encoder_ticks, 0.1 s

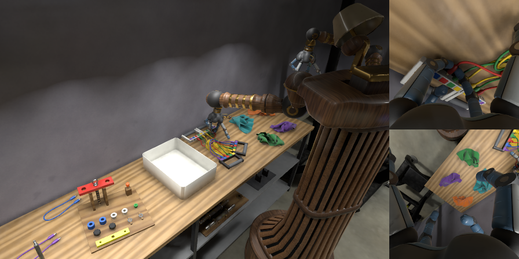R joints 47 108 -71 114 114 -100 44, 567 -154 526, 0 0 -100, 88 47 0, 163, tips 0 -148 155, 80 0 179, 0 35 132, -80 0 179. L joints 47 80 -114 77 82 -70 64, 730 397 19, -5 9 -99, -86 -51 0, 165, tips 0 150 153, 17 1 179, 0 -34 132, -12 3 177. Torso joints 399. Base. Camera -901 1089 1170, 80 -26 -54, -28 -96 5
2588,3272,1245,3343,3342,916,2545,163,0,-148,155,80,0,179,0,35,132,-80,0,179,2585,2957,756,2920,2978,1248,2781,165,0,150,153,17,1,179,0,-34,132,-12,3,177,399,0,0,2048

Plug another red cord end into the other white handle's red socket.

2587,3272,1245,3343,3342,916,2545,163,0,-148,155,80,0,179,0,35,132,-80,0,178,2584,2957,757,2914,2980,1248,2770,165,0,150,152,0,0,169,0,-34,133,3,0,167,399,0,0,2048
